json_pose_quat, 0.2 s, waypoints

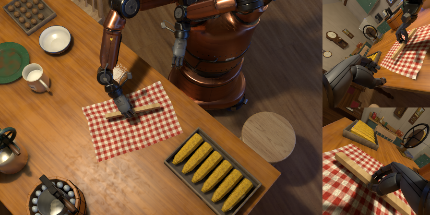R 483 -425 854, -4 31 -95, 97 26 5, 15, tips 13 25 104, 17 53 105, 4 52 105, -10 51 102. L 309 -232 957, 26 -16 -95, -96 7 -27, 26, tips 13 -20 105, 18 -59 105, 3 -59 105, -10 -59 102. Camera 1134 -296 2418, -39 0 -92, 3 100 -1
{"right": {"position": [0.483, -0.425, 0.854], "rotation": [0.111, -0.599, -0.785, -0.115], "gripper": 0.015, "thumb": [0.013, 0.025, 0.104], "index": [0.017, 0.053, 0.105], "middle": [0.004, 0.052, 0.105], "ring": [-0.010, 0.051, 0.102]}, "left": {"position": [0.309, -0.232, 0.957], "rotation": [0.043, -0.667, 0.729, -0.148], "gripper": 0.026, "thumb": [0.013, -0.020, 0.105], "index": [0.018, -0.059, 0.105], "middle": [0.003, -0.059, 0.105], "ring": [-0.010, -0.059, 0.102]}}

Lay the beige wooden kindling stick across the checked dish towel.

{"right": {"position": [0.503, -0.420, 0.844], "rotation": [0.114, -0.582, -0.798, -0.113], "gripper": 0.000, "thumb": [0.012, 0.040, 0.099], "index": [0.017, 0.045, 0.103], "middle": [0.003, 0.048, 0.103], "ring": [-0.010, 0.049, 0.101]}, "left": {"index": [0.017, -0.059, 0.106]}}
